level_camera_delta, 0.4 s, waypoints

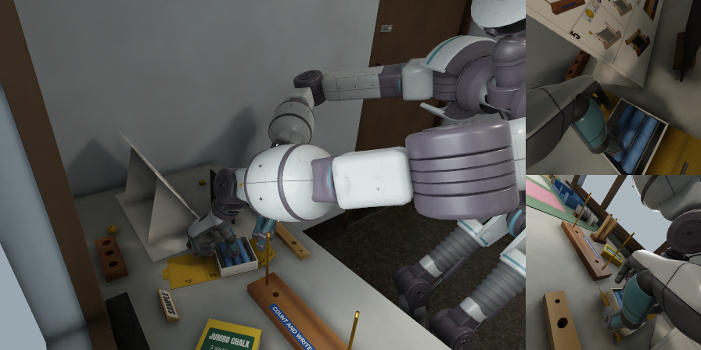R 16 561 683, -17 96 -24, -29 -28 -91, 39, tips 24 17 144, 23 98 145, 8 54 93. L -114 603 667, 20 98 -5, 96 -21 -19, 25, tips 24 -27 133, 25 -89 135, 8 -54 93. Base. Camera 1400, 1 46 89, 100 -2 0

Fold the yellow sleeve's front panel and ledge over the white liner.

R491482497496491522498t496502499i500500500m500500501 L501507500500500500501t502501502i500500500m500500500 B500500500
